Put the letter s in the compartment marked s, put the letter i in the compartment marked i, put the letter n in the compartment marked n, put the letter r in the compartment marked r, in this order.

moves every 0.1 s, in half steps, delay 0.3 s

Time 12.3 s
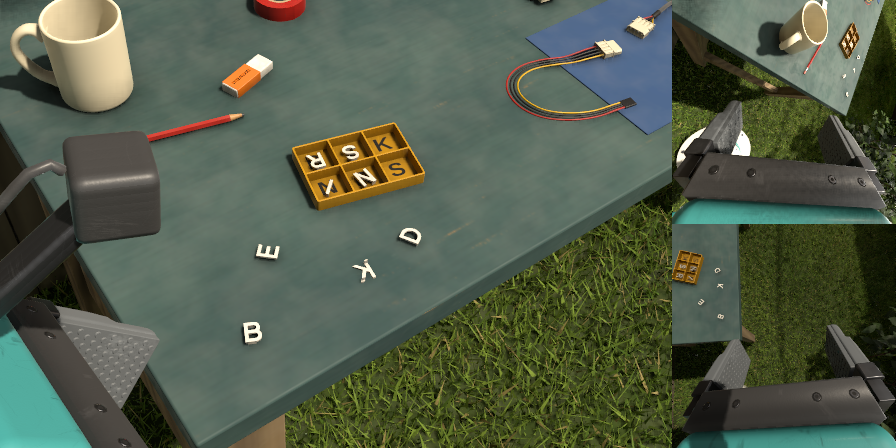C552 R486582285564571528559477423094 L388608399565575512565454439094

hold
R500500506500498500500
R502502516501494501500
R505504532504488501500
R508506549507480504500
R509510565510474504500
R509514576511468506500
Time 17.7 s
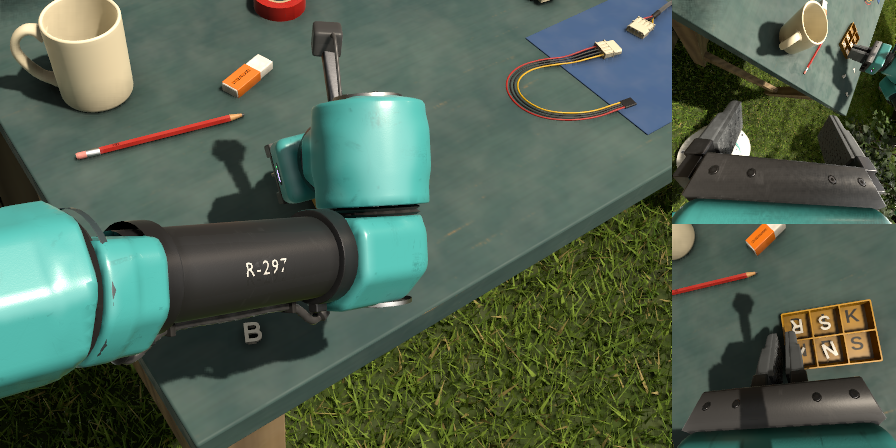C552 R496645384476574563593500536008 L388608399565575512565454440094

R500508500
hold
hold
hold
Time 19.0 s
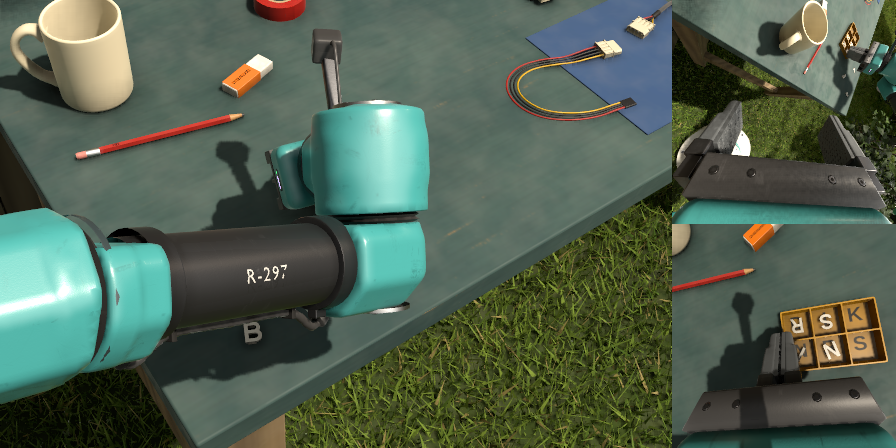C552 R496647384476574563593500536001 L388608399565575512565454440094

R490500496500516500500
R486500495500518500500
R484500493500520500500
R484500493500522500500
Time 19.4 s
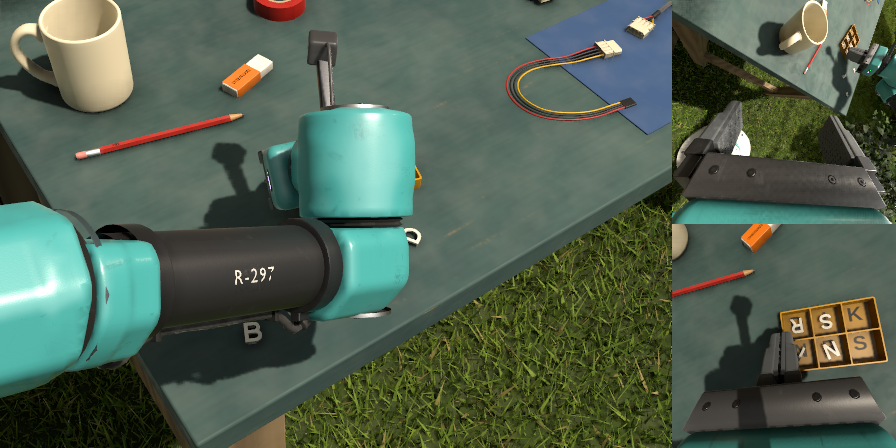C552 R495647384480574564596500529001 L388608399565575512565454440094

R486500495500524500500
R489500494500520500500
R490500493500516500500
R493500496500512500500
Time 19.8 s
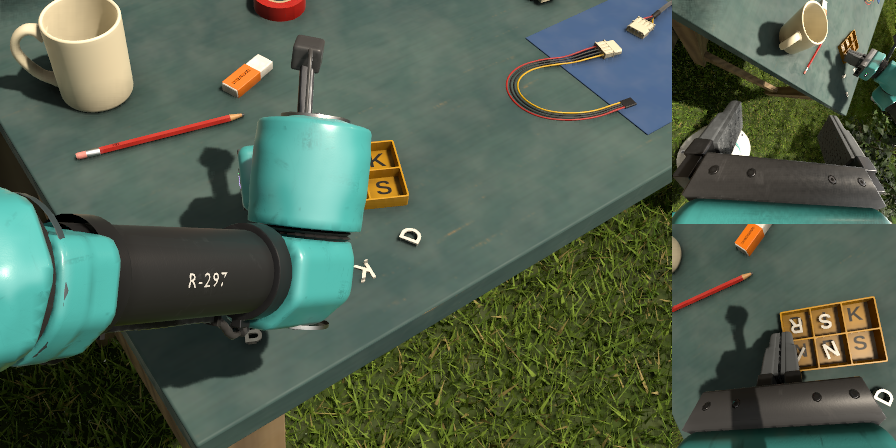C552 R491647382492574567599500511001 L388608399565575512565454440094

R496500499500508500500
hold
hold
hold
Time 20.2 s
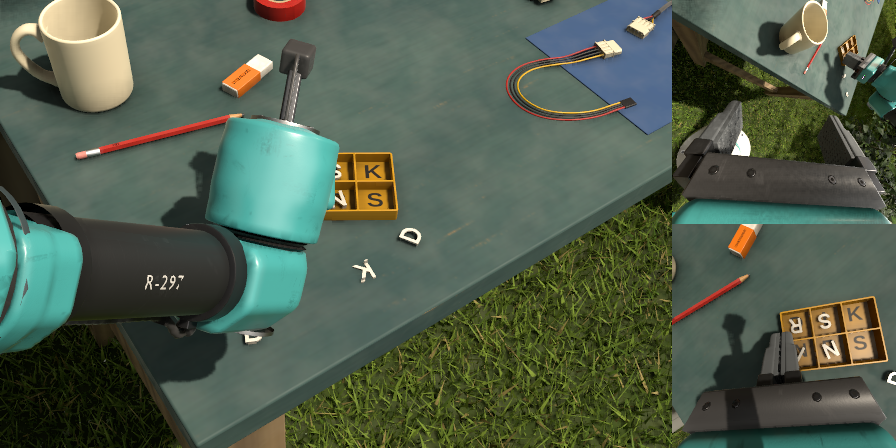C552 R489647381499574567600500502001 L388608399565575512565454440094

R499500499500500500510
R499500499500500500508
hold
hold
hold
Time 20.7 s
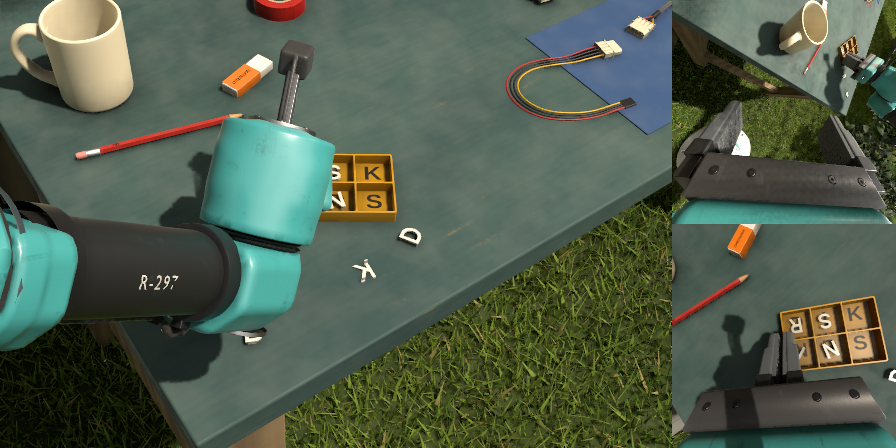C552 R489647381499574567600500501008 L388608399565575512565454440094

hold
R501494501
R503486503500500500504
R510480507
R523480514
R546492528
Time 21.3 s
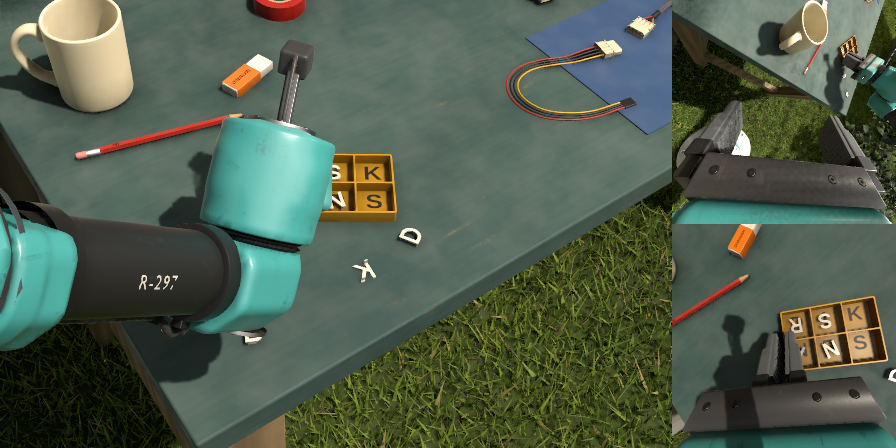C552 R489647381499574567600500502007 L388608399565575512565454440094

R563504539
R551512533
R531512519
R514506508
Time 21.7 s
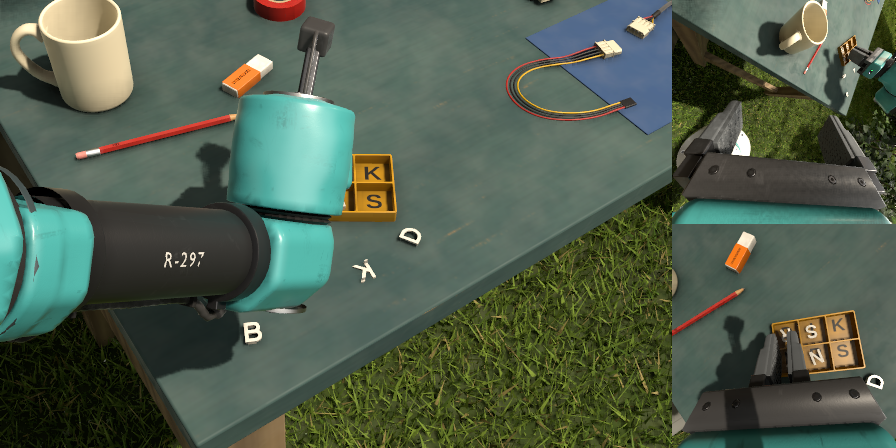C552 R497644386499574567600500502011 L388608399565575512565454440094

hold
R500500500
hold
hold
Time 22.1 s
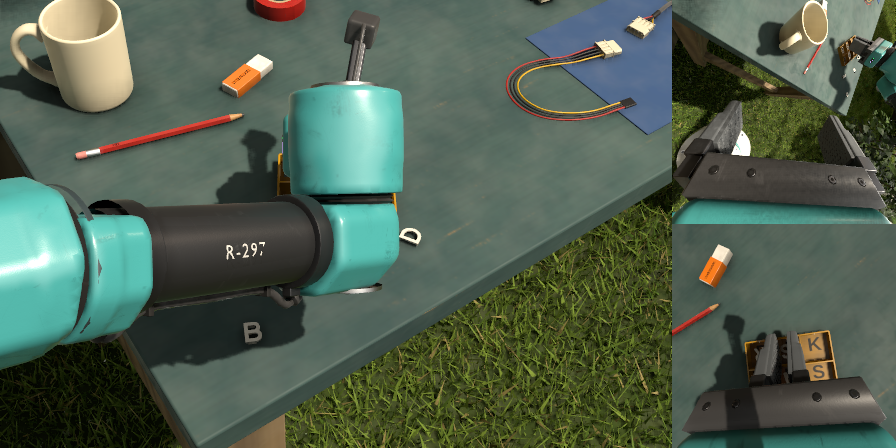C552 R503645389499574567600500502011 L388608399565575512565454439094

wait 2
R500502500
R500506500
R500508500
R500508500500500500504
R500506500
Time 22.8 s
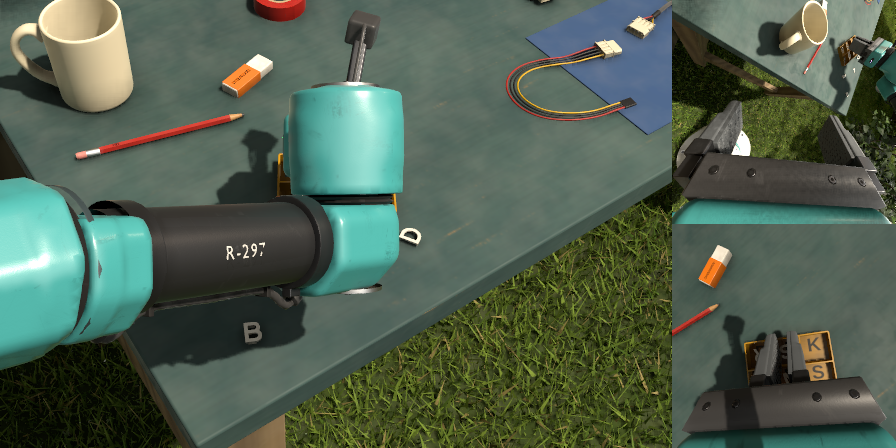C552 R503646389499574567600500502011 L388608399565575512565454440094

hold
hold
hold
hold
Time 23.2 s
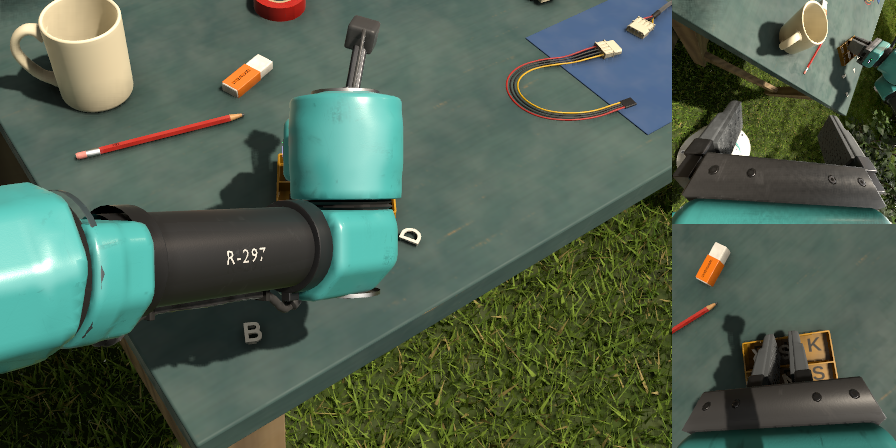C552 R503647389499574567600500502015 L388608399565575512565454440094

R500508500
R500512500
R500514500
R500514500
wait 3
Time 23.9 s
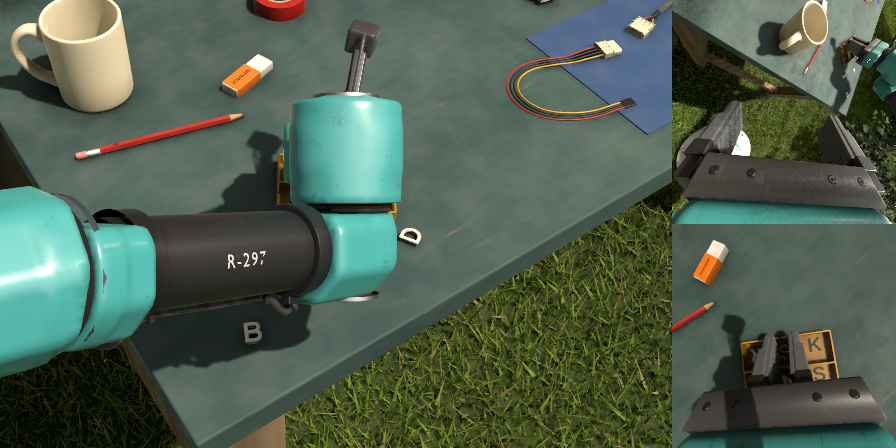C552 R503648389499574567600500502014 L388608399565575512565454440094

R500510500
R500512500
hold
hold
hold
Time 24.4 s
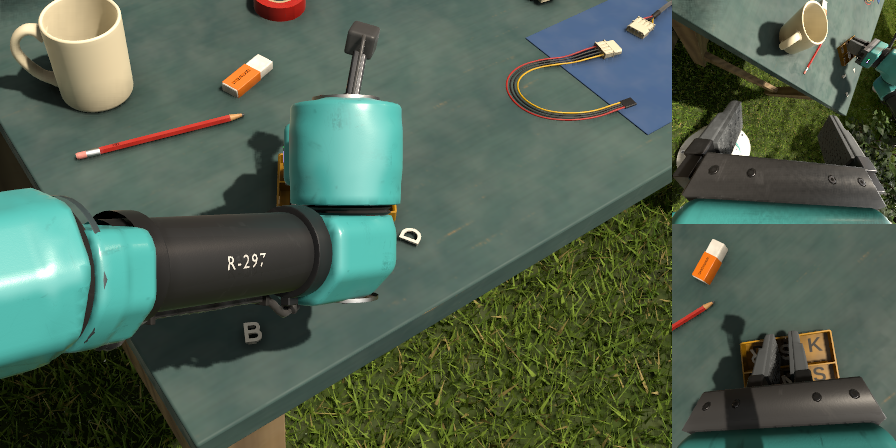C552 R503648389499574567600500502014 L388608399565575512565454440094

R499502501
R499498501499500499497
hold
R501498499500500500500
hold
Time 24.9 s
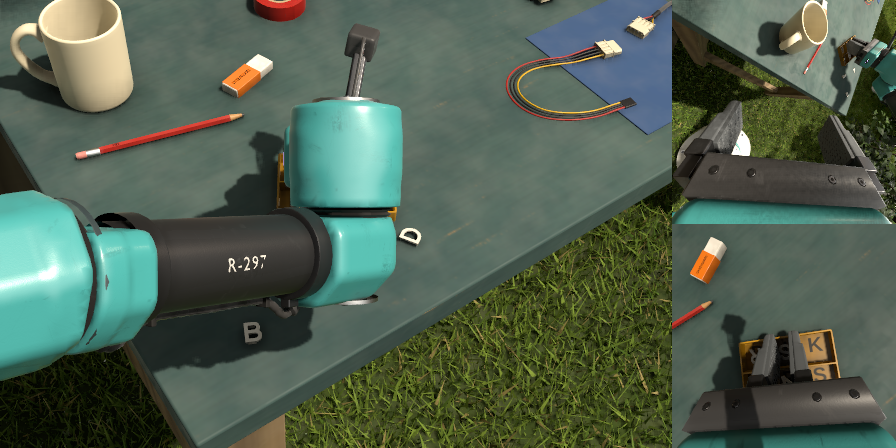C552 R503649390499574567600500502015 L388608399565575512565454440094

R500500500
hold
hold
hold
R500494500
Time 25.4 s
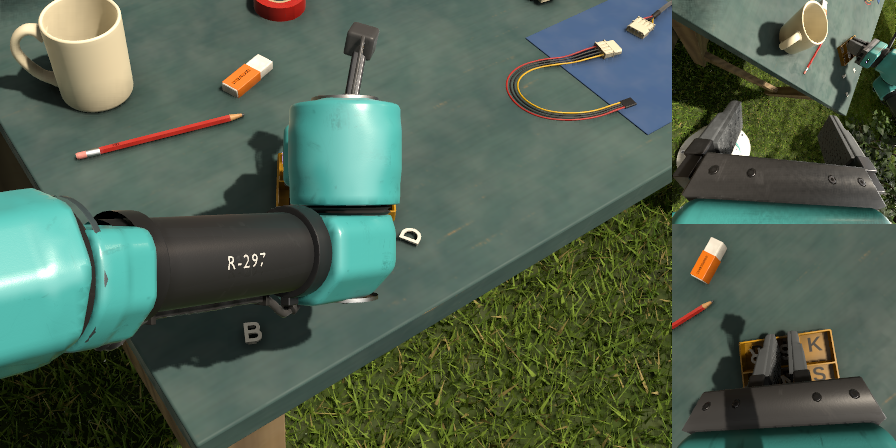C552 R503649390499574567600500502013 L388608399565575512565454440094

R500488500
R500486500
R500486500
R501480499504500501500
R503476497507502501500
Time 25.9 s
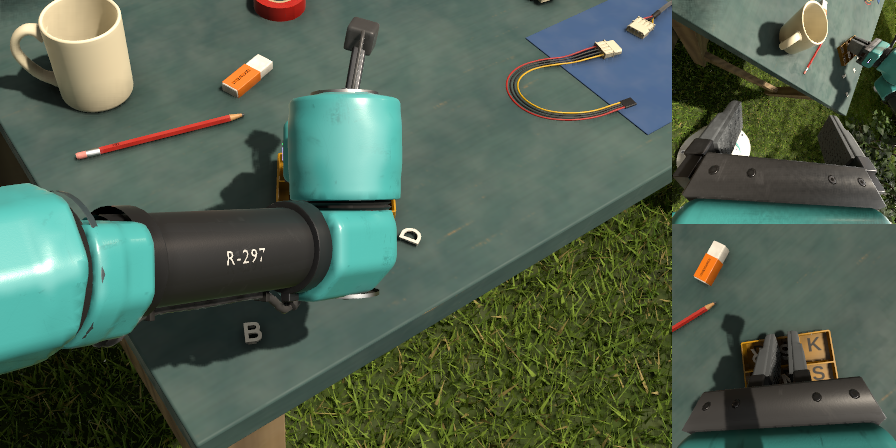C552 R503647390499574567600500502013 L388608399565575512565454440094

R504482496514508503500
R506490494518512504500
R508496491520516503500
R510492490520520500500
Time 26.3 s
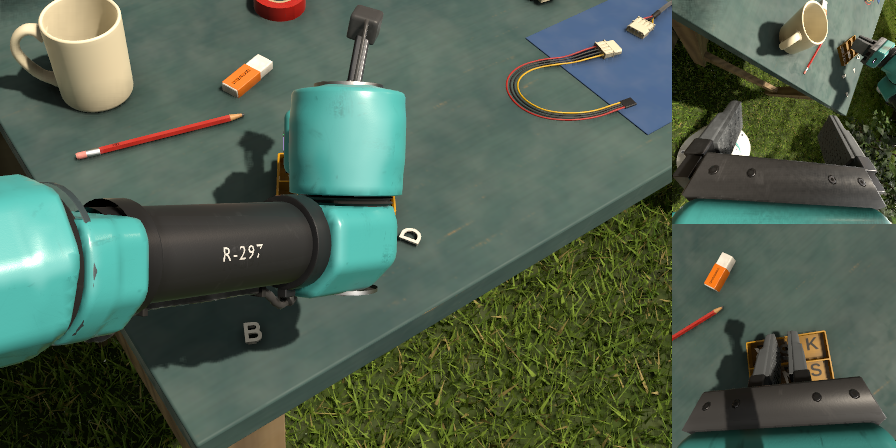C552 R503642389500571570600500500013 L388608399565575512565454440094

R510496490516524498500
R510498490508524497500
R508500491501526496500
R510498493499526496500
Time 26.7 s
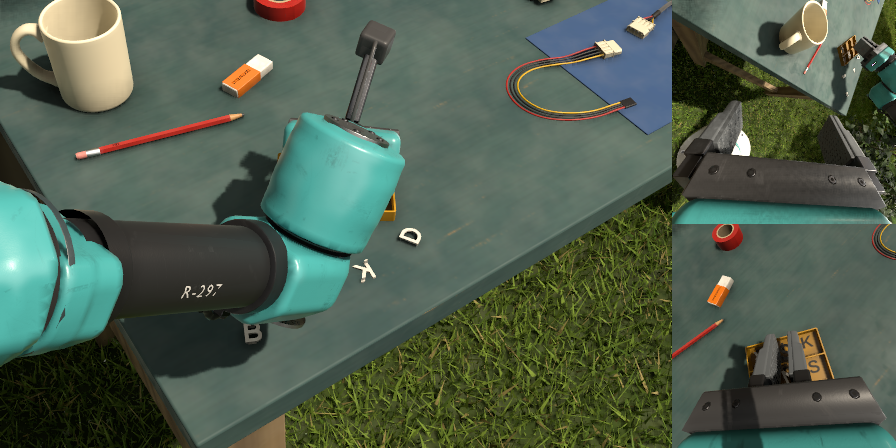C552 R505641387509560579599503487013 L388608399565575512565454440094

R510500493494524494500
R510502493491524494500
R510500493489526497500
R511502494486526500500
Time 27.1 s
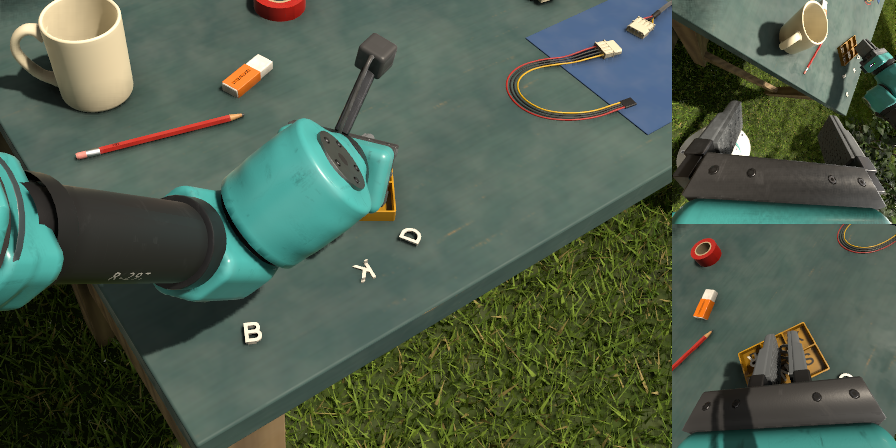C552 R508641385525558577595500469013 L388608399565575512565454440094

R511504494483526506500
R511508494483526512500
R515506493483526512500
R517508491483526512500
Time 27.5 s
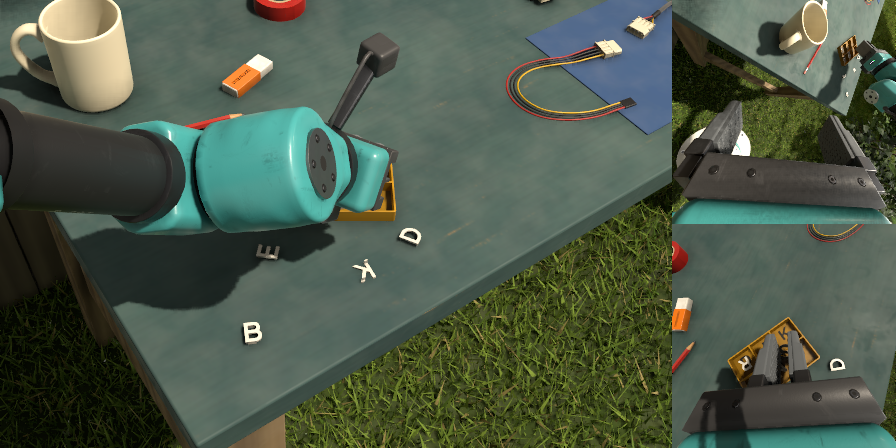C552 R510642383540566564586497449013 L388608399565575512565454440094

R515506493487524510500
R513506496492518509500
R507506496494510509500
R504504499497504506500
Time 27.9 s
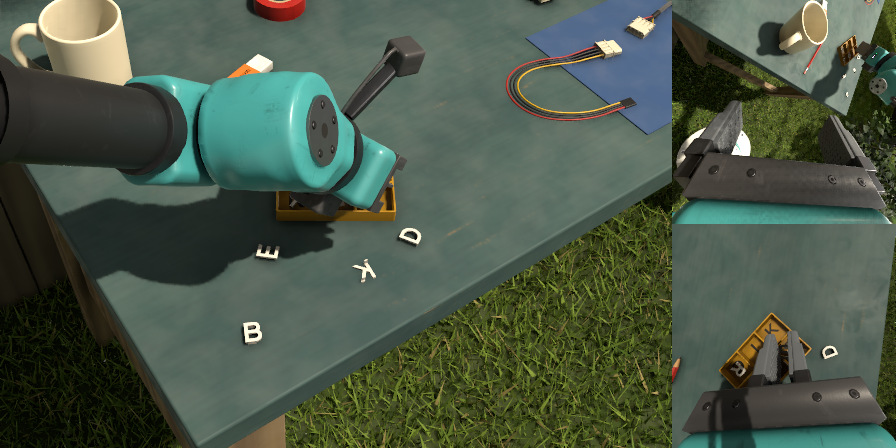C552 R513644381543575550577498436013 L388608399565575512565454440094

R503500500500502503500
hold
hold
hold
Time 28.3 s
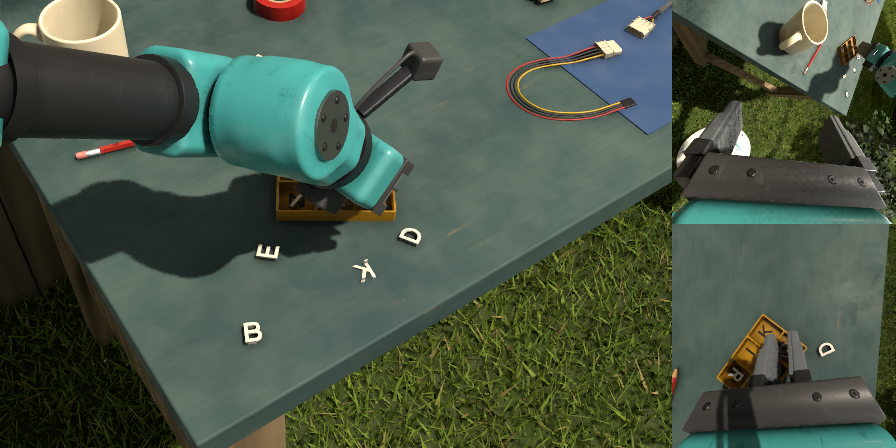C552 R514645380543579544572500431013 L388608399565575512565454440094

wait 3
R500504500
R501510501
R503512503
R503512503
R501510501
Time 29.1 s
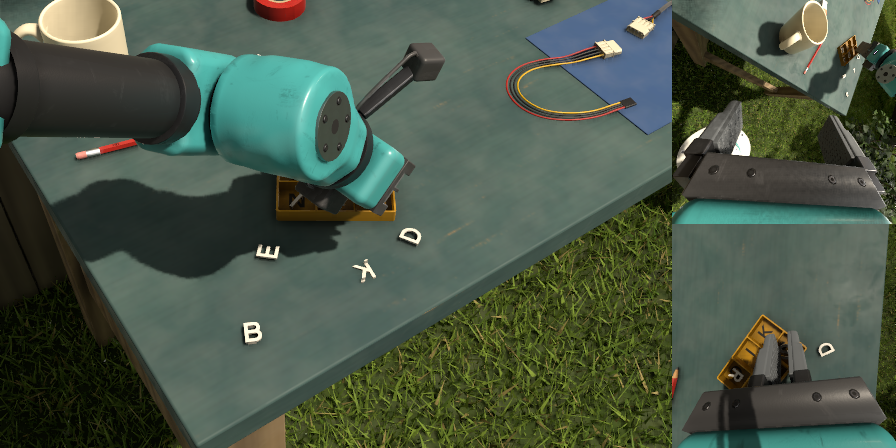C552 R514645380543579544572500431013 L388608399565575512565454440094

R501506501
R501502501
R501502501
hold
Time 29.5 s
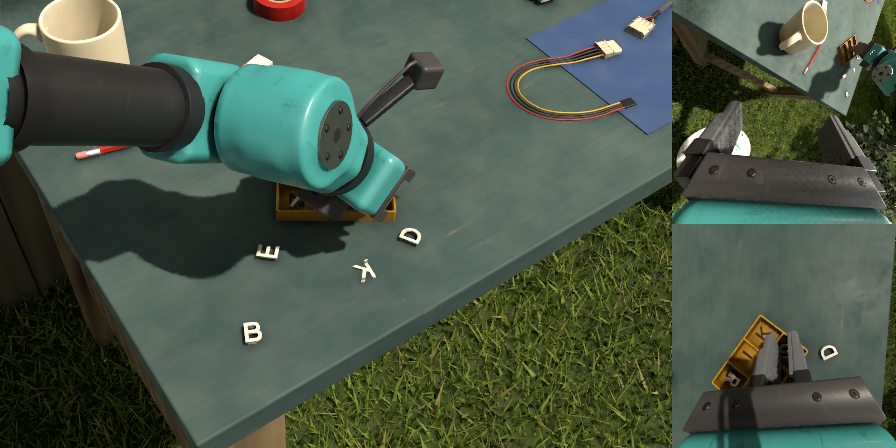C552 R514648381542579544572500431013 L388608399565575512565454440094

hold
hold
R500500500500502500503
hold
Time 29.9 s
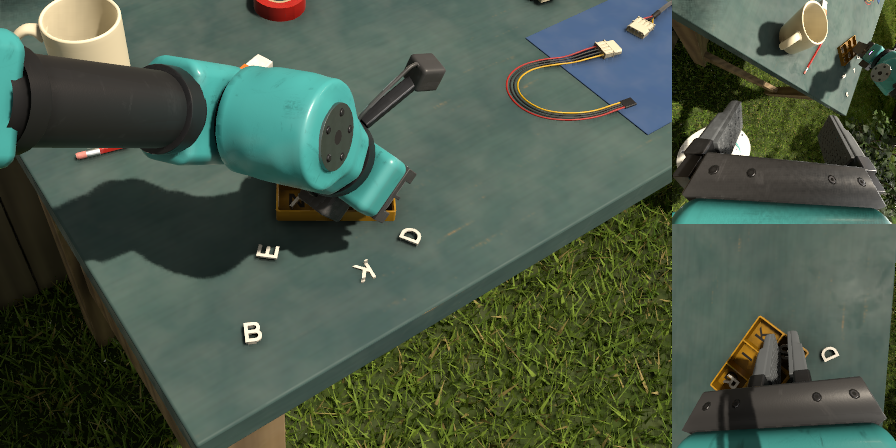C552 R515648381543579544572500431013 L388608399565575512565454440094

hold
hold
hold
hold
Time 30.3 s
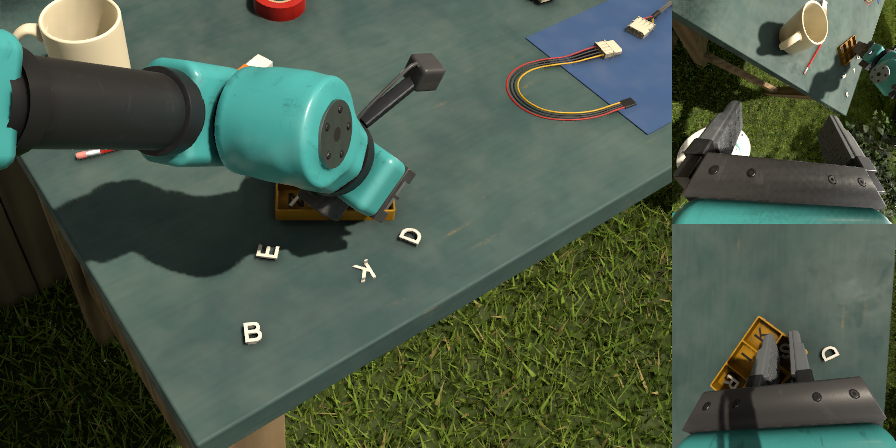C552 R515648381543579544571500430016 L388608399565575512565454440094

R500498500
R500494500
R500490500
R500488500
R496484499499500499500
R490482499
R482486499497502500500
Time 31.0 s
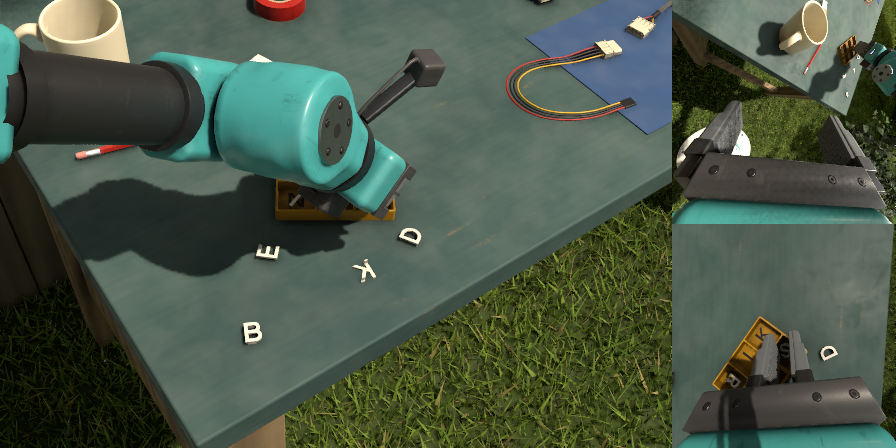C552 R515646381543579544571500430016 L388608399565575512565454440094

R473492499494504500500
R466496498
R463500498497502500500
R462502496500504500500
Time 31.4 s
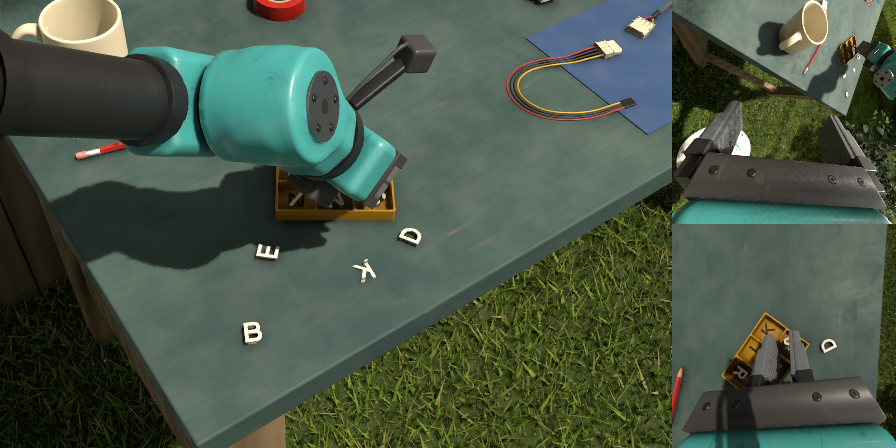C552 R512643381544580542571498429016 L388608399565575512565454440094

R459508496
R463510495504502501500
R469512498504502501500
R477510497503502503500
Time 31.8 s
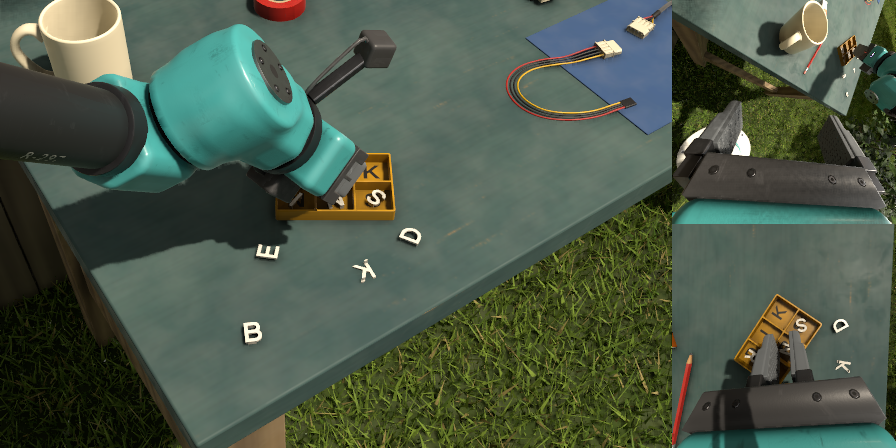C552 R502644380545580539569497428016 L388608399565575512565454440094

R487506499503500503500
R496502499
hold
hold
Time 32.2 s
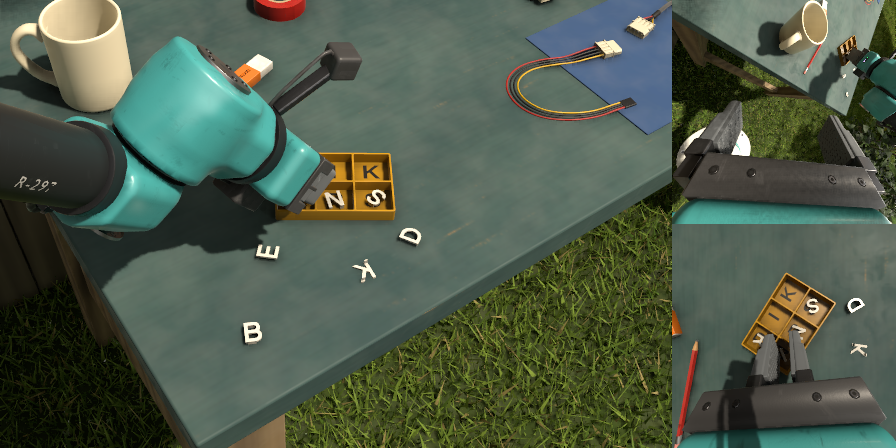C552 R497645380544580540568499427016 L388608399565575512565454440094

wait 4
R496502501500500500493
R493502504
R496502504
R499504501
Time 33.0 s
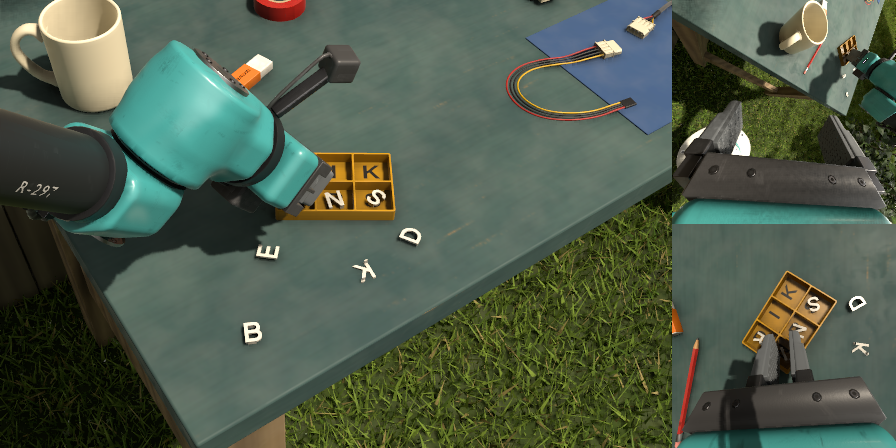C552 R497646380544580541568500427013 L388608399565575512565454440094

R500506500
R500508500
R500508500
R500508500
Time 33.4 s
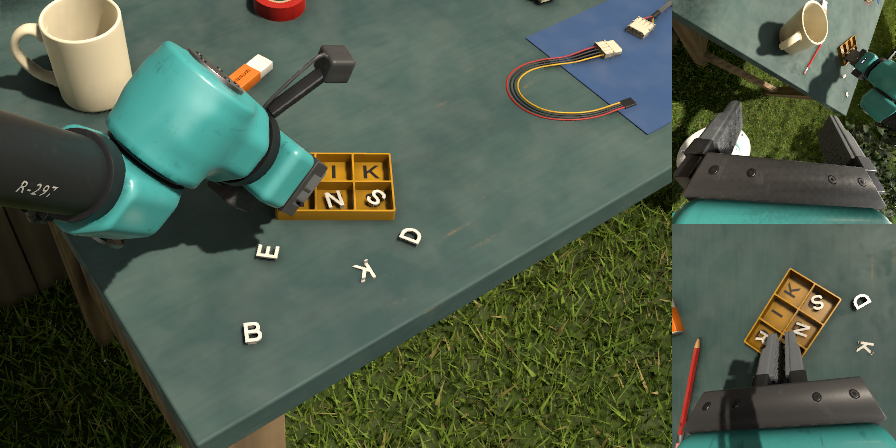C552 R496647380544580541568500427008 L388608399565575512565454440094

R500508500
R500506500
hold
hold
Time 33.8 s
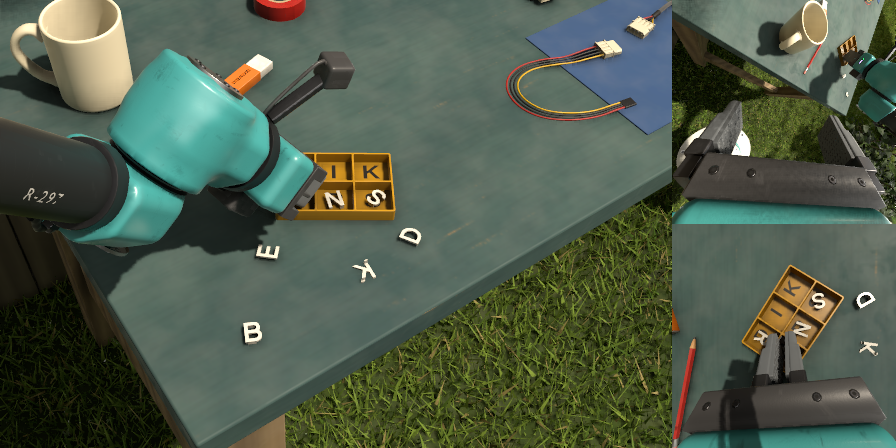C552 R496648380544580541568500427008 L388608399565575512565454440094

hold
R500500500500500500497
hold
hold
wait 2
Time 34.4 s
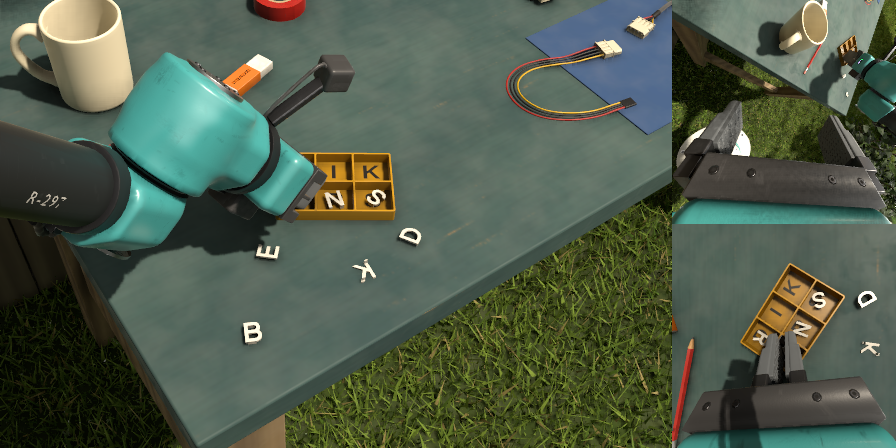C552 R496649380544580541568500427004 L388608399565575512565454440094

hold
R500496500
R500492500
R500488500
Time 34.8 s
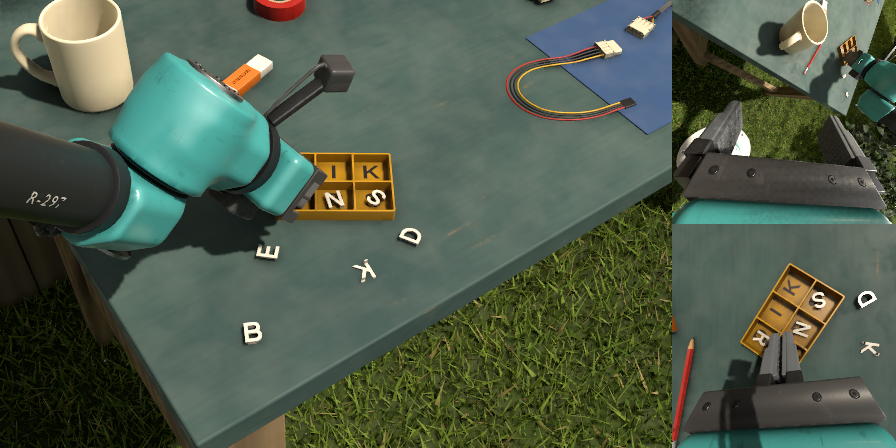C552 R496649380544580541568500427002 L388608399565575512565454440094

R500486500
R501480501500504500500
R506476503500508500500
R510482507499516499500
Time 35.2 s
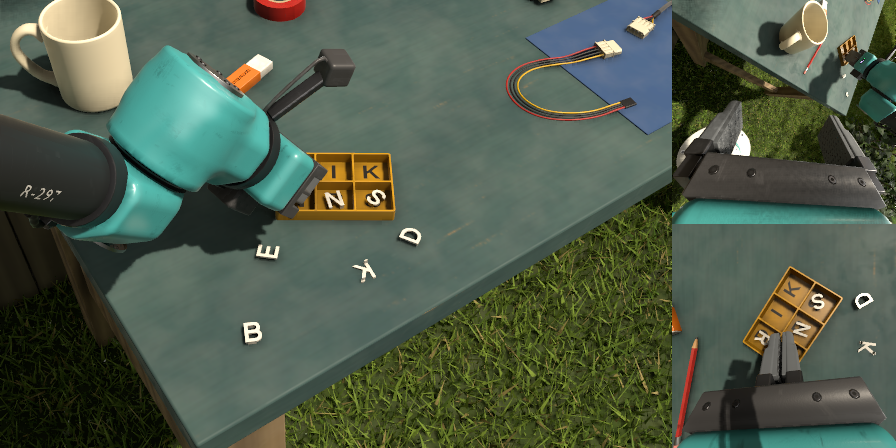C552 R496647380544580541568500427002 L388608399565575512565454440094

R511492511499524499500
R514496514499530499500
R520496514499534499500
R519500515500536497500
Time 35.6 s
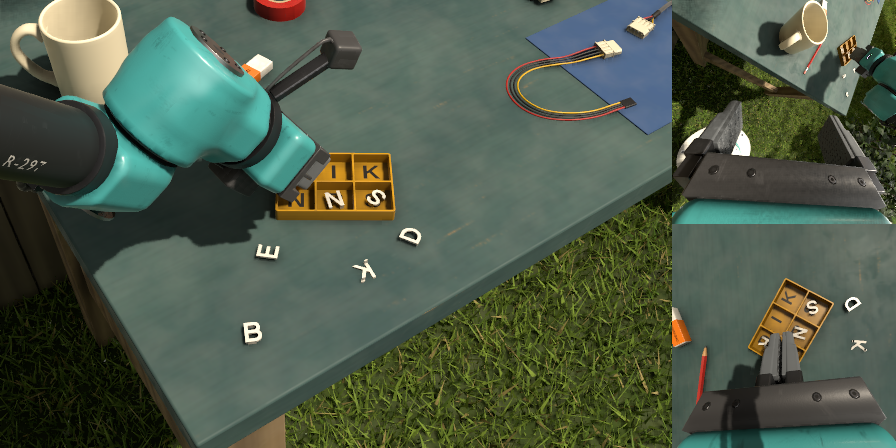C552 R497643382548580536561500421002 L388608399565575512565454440094

R517502514500536497500
R516504515500536497500
R517506514500536497500
R514508514501532499500
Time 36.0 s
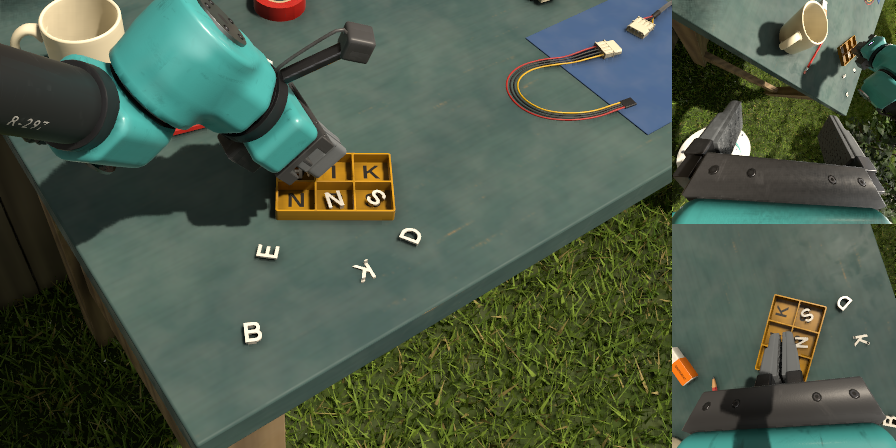C552 R502642385557580521536499407002 L388608399565575512565454440094

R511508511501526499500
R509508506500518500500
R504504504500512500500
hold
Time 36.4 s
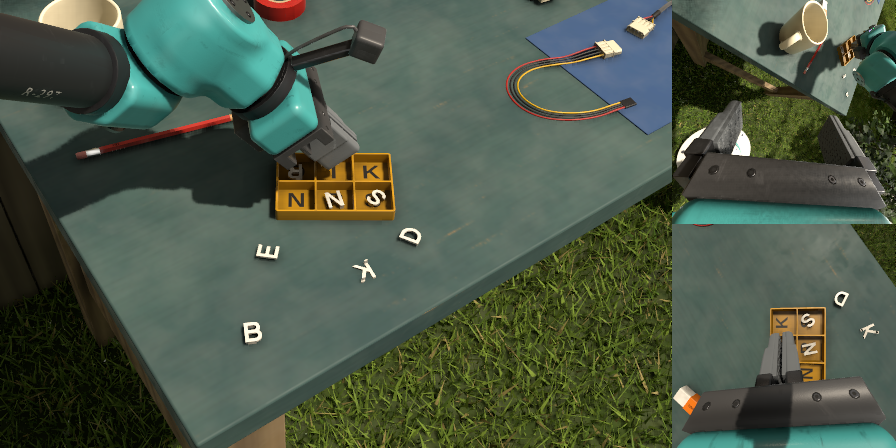C552 R505644387561579509515500401002 L388608399565575512565454440094

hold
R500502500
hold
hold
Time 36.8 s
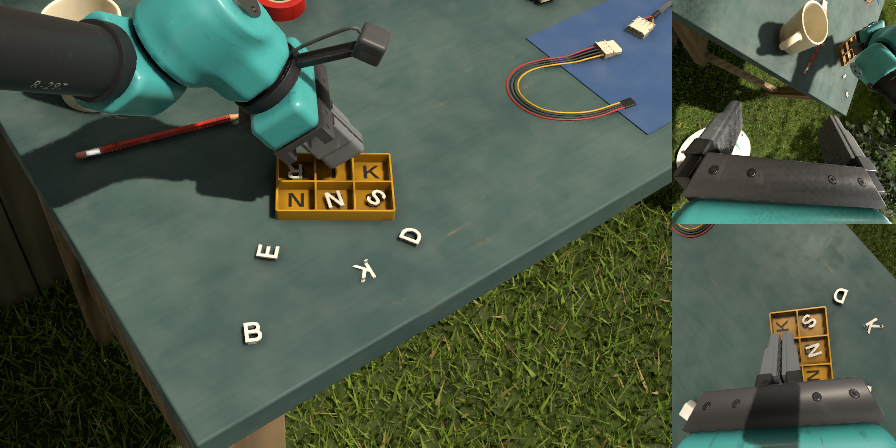C552 R506645388561579504507500400002 L388608399565575512565454440094

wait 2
R500506500
R501512501
R501514501
R500512500
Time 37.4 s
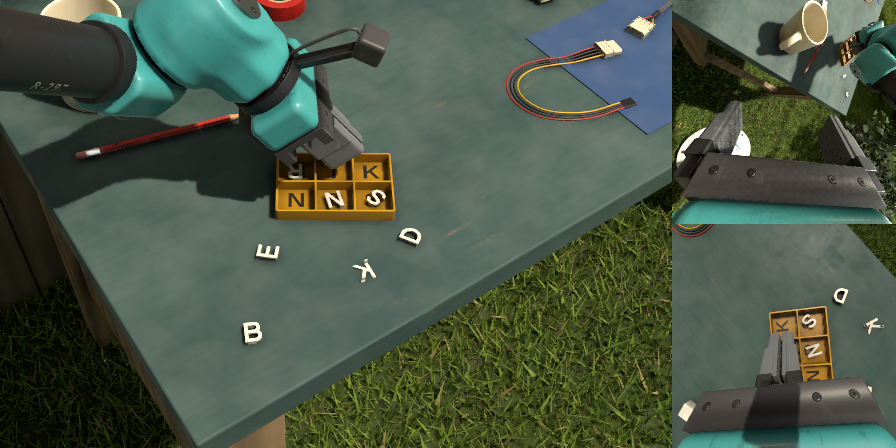C552 R506645388561579504507500400002 L388608399565575512565454440094

R500510500
R500508500
R500504500
hold
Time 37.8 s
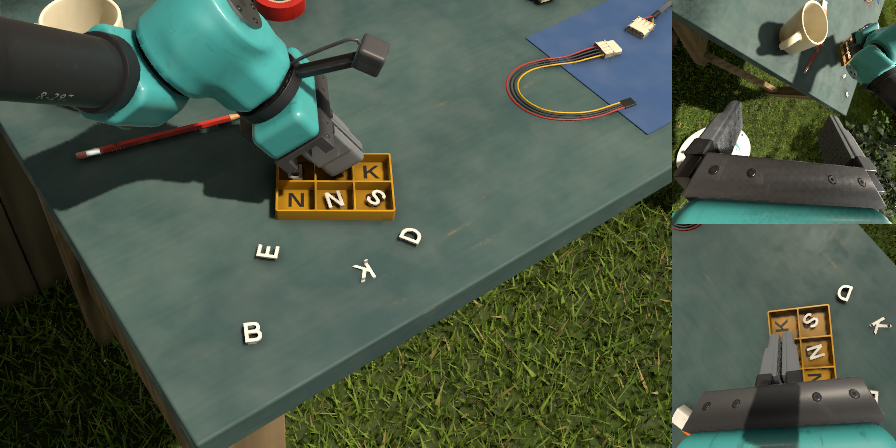C552 R506648388561579504507500400002 L388608399565575512565454440094

hold
R500502500500500500508
hold
hold
hold
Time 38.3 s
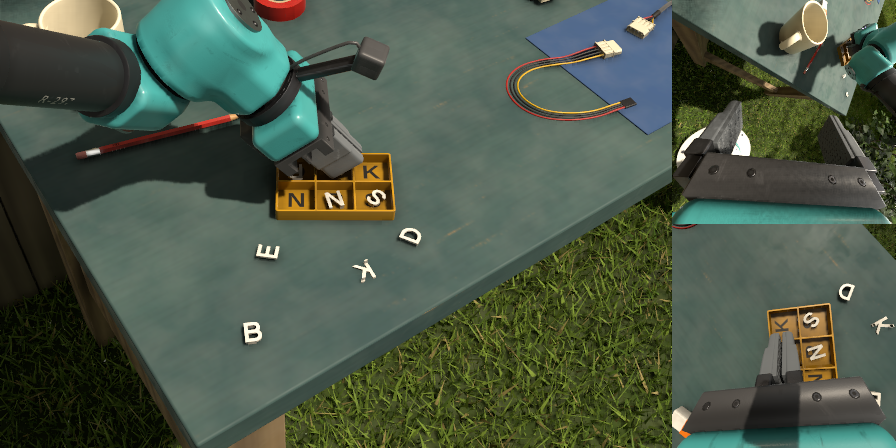C552 R506648388561579504507500400002 L388608399565575512565454440094

R500500500
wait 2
R500498500
R500494500
R500490500
R499486499
R501480493500500497500
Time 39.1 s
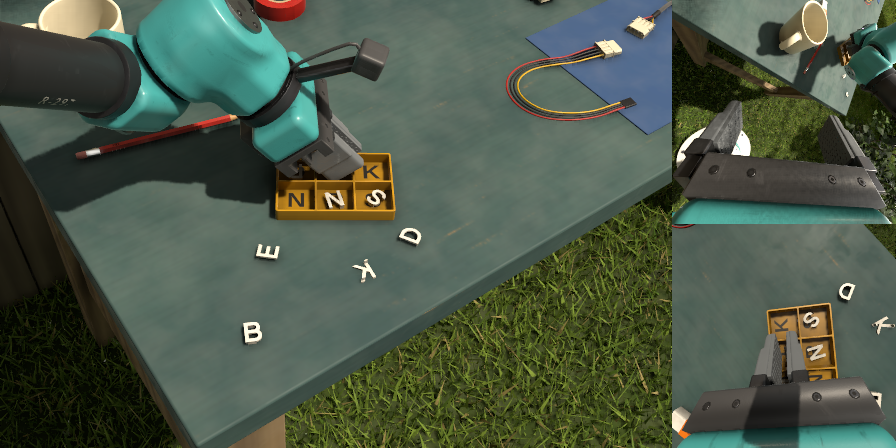C552 R506648388561579504507500400010 L388608399565575512565454440094

R501478484500500492500
R502488469501500487500
R504500459501500484500
R504508465501500487500
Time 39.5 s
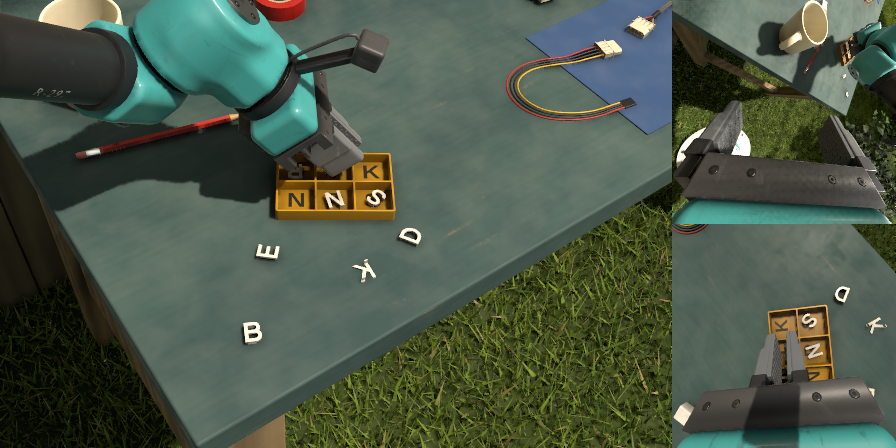C552 R506645388562578504507500400010 L388608399565575512565454440094

R500512480501498493500
R501508490
R501504496501500499500
hold
